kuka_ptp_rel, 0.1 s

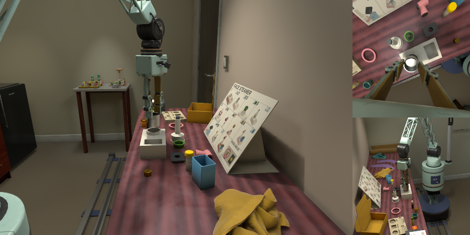R joints 38 26 111 1 42 -95, 570 -418 162, 2 0 -100, -83 55 -2, 53. Torso joints 21. Base. Camera -388 -441 423, 95 -8 -29, -8 -100 0

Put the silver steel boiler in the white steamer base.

PTP_REL {A1 -0.07, A2 0.35, A3 -0.11, A4 -0.19, A5 0.22, A6 -0.04}
GRIP(43.7)
